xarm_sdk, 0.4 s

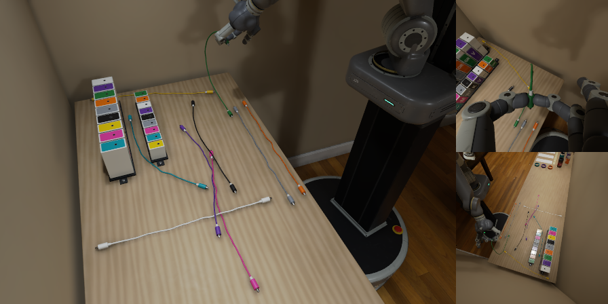R 364 -475 244, 28 -56 -78, -94 -33 -10, 5, tips 0 -17 157, 30 95 176, 0 11 159, -30 96 176. Base. Camera 929 532 813, -35 -62 -70, -87 50 0
arm.set_servo_cartesian([364.5, -475.2, 244.3, -172.5, -37.9, -75.4])
arm.set_gripper_position(26)
arm.move_thumb(0.0, -17.0, 156.6)
arm.move_index(30.3, 95.1, 175.9)
arm.move_middle(0.0, 10.9, 159.0)
arm.move_ring(-30.3, 95.8, 175.8)
base.move(0.0, 0.0, 0.0)

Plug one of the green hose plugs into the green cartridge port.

arm.set_servo_cartesian([419.7, -492.8, 227.2, -156.9, -47.3, -87.6])
arm.set_gripper_position(0)
arm.move_thumb(0.0, 2.9, 144.3)
arm.move_index(30.3, 94.8, 176.1)
arm.move_middle(0.0, -20.9, 135.1)
arm.move_ring(-30.3, 95.5, 176.0)
base.move(0.1, 0.0, 0.0)
